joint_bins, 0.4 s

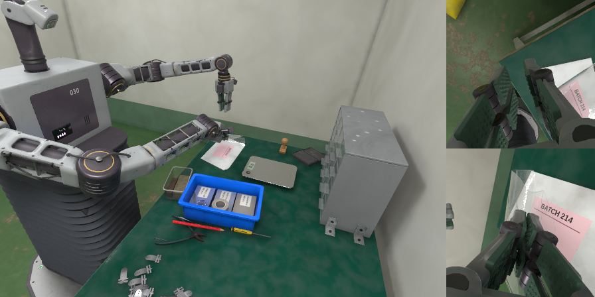R joints 73 -11 -83 64 89 -39 66, 515 409 111, 2 81 -58, -1 -58 -81, 1. L joints -38 78 52 99 84 -99 78, 438 641 153, 8 -2 -100, 98 -20 8, 20. Torso joints 220. Camera 843 -539 667, -27 80 -53, 94 35 5

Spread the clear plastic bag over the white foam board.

124 137 115 134 124 127 130 0 128 128 128 128 128 128 128 45 128
